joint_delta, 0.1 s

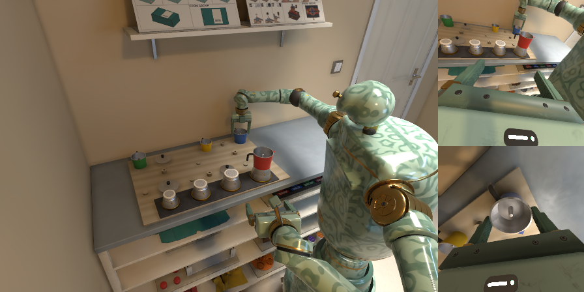R joints 105 73 -99 76 -120 104 -131, 487 -551 936, 0 0 -100, -98 -18 0, 82. L joints 38 79 -24 128 -56 55 -70, 402 182 1089, 16 -93 -32, -98 -18 2, 106. Torso joints 280. Base. Camera 500 725 1637, 7 -84 -53, -100 -9 0

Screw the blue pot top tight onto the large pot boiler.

R523498499512486531477490 L532456463501440493545500 B500500500
